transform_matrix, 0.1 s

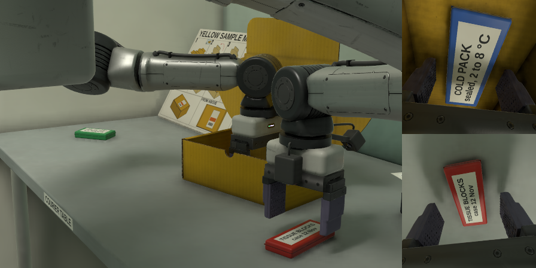R 417 -82 41, 0 0 -100, 21 -98 0, 81. L 534 150 30, 0 0 -100, -99 -17 0, 86. Base. Camera -137 -636 336, 55 80 -23, 82 -57 0
right matrix: 0.978 0.207 -0.002 0.417 0.207 -0.978 0.000 -0.082 -0.002 -0.001 -1.000 0.041; gripper: 0.081
left matrix: 0.168 -0.986 0.001 0.534 -0.986 -0.168 -0.004 0.150 0.005 0.000 -1.000 0.030; gripper: 0.086
base: 0.000 0.000 0.000

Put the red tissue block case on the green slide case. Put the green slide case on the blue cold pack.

left matrix: 0.168 -0.986 0.001 0.535 -0.986 -0.168 -0.005 0.150 0.005 0.000 -1.000 0.078
